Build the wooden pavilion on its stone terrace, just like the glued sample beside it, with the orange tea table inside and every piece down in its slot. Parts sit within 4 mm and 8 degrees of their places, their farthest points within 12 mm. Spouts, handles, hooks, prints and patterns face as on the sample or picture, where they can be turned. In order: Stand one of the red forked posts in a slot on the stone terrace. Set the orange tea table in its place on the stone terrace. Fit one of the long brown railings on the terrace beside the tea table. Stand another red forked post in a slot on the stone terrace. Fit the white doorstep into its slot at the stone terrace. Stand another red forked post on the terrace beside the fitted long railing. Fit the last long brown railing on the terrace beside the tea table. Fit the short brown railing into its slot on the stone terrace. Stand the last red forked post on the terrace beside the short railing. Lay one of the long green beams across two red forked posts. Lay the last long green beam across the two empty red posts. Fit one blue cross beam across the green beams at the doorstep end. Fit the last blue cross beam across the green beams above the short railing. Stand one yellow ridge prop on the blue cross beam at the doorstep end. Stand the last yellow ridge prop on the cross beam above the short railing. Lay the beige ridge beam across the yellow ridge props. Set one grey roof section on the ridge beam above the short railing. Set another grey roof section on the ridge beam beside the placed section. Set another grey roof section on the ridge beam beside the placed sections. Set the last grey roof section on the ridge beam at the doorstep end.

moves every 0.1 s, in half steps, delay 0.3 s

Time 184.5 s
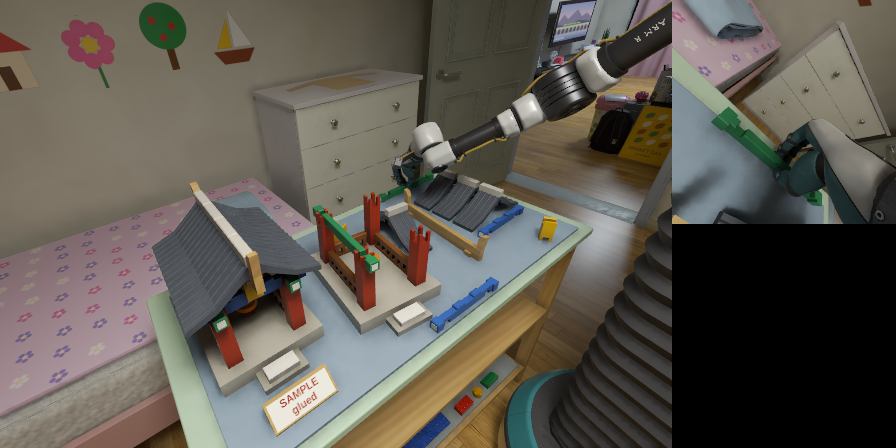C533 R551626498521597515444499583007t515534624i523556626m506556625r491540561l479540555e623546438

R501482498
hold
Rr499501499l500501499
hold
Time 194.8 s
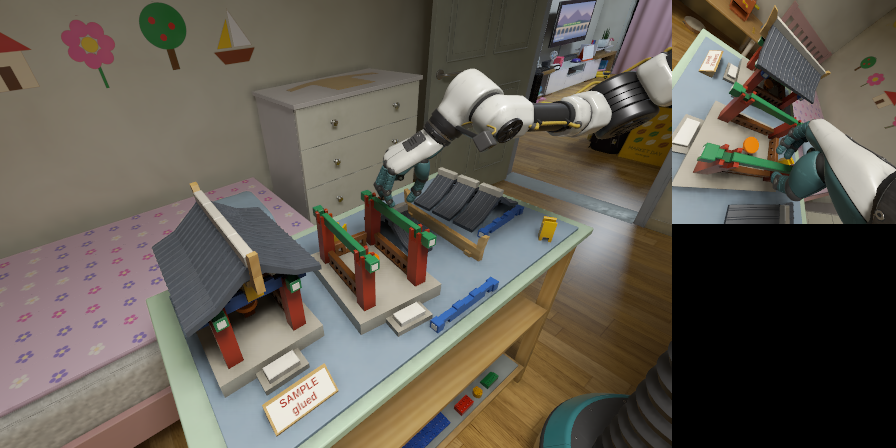C533 R528583398494598518401497487026t515526624i524568625m506568625r490540566l479539560e633548410

R504496499500502500500
R515494494500508500500
R527494493498516500500
R541500492496524499500
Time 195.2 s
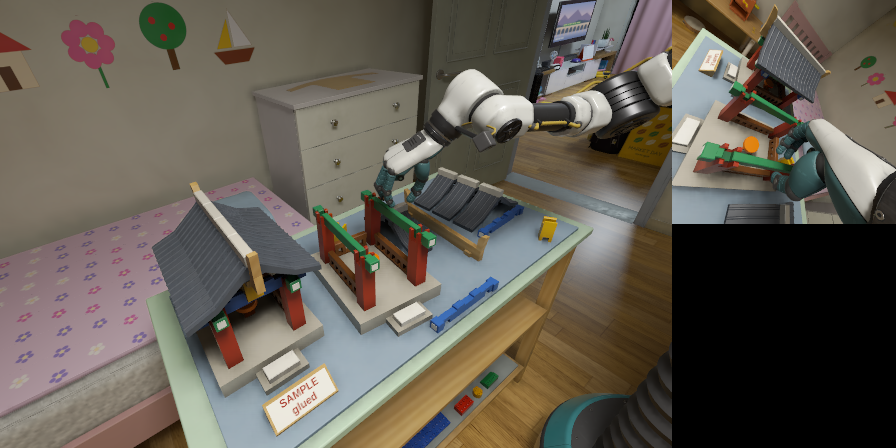C533 R528583399494598518401497487026t515526624i524568625m506568625r490540566l479539560e633547410

R549510492494530500500
R555520488494534500500
R554526484494538500500
R551530481494538500500
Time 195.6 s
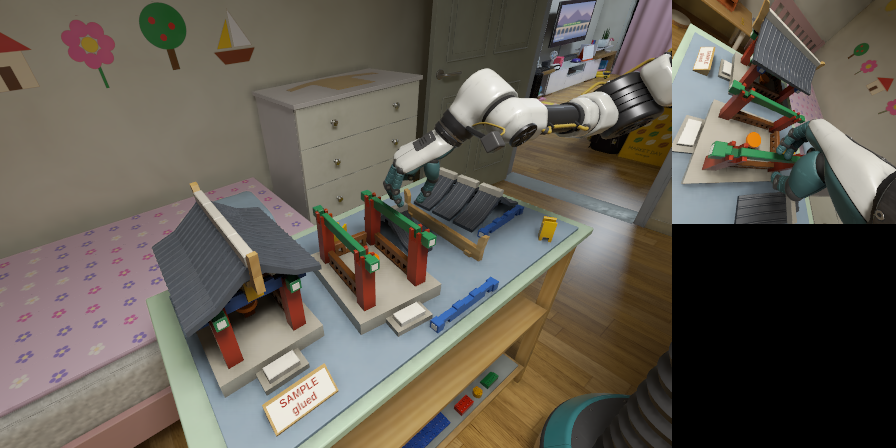C533 R534583397497599516400497500026t515526624i524568625m506568625r490540566l479539560e636548412

R548534478494538500500
R545540472494538500500
R539542465494538501500
R531544459494538501500
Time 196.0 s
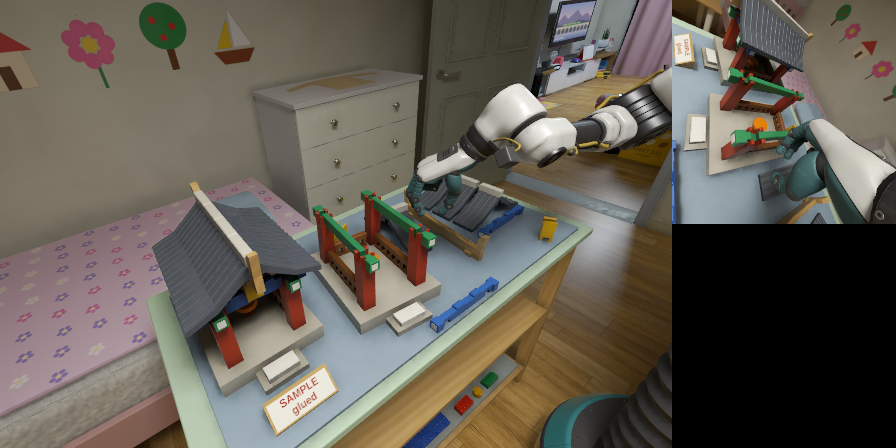C533 R545589394500599512403497526026t515526624i524568625m506568625r490540566l479539560e643554409

R525546452494538501500
R520548450496538501500
R517548446496536501500
R515546447494536501500
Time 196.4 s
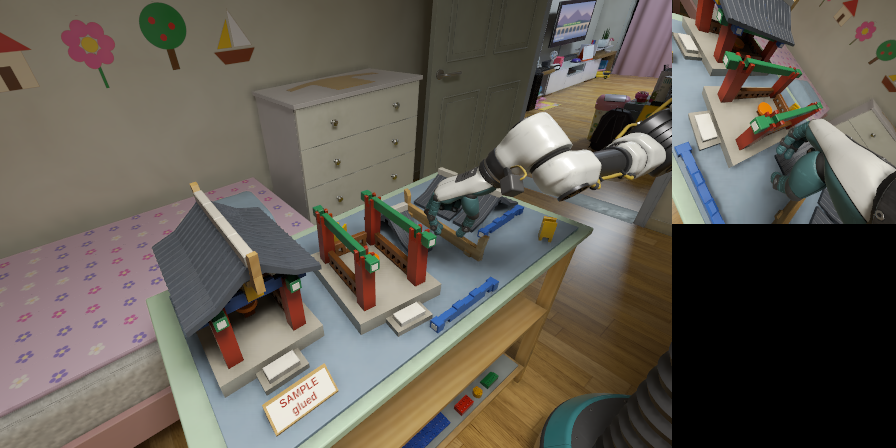C533 R552599387502600507414498551026t515526624i524568625m506568625r490540566l479539560e649562397

R516546449495534503500
R513542455497530503500
R512538464497524503500
R508532473499518502500
